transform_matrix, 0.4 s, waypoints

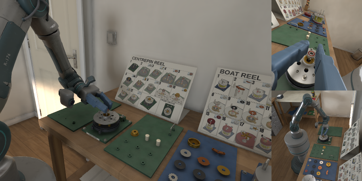R 223 -355 106, -79 -55 -27, -58 81 4, 21. Base. Camera -368 -244 431, 86 -35 -37, -35 -93 7
matrix: -0.199 -0.583 -0.788 0.223 -0.194 0.812 -0.551 -0.355 0.961 0.043 -0.274 0.106; gripper: 0.021
base: 0.000 0.000 0.000

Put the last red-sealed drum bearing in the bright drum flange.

matrix: -0.199 -0.583 -0.788 0.224 -0.194 0.811 -0.551 -0.355 0.961 0.043 -0.275 0.101; gripper: 0.017
